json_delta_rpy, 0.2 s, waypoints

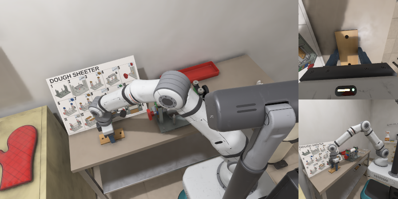R 418 469 773, 0 0 -100, -100 -1 0, 55. Base. Camera -227 367 1697, 65 -11 -75, -28 -95 -10

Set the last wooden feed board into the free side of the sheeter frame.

{"arm": {"position": {"x": -11.1, "y": -17.0, "z": 25.7}, "rotation": {"roll": 0.1, "pitch": -0.8, "yaw": 0.0}, "grip": 0.41}}
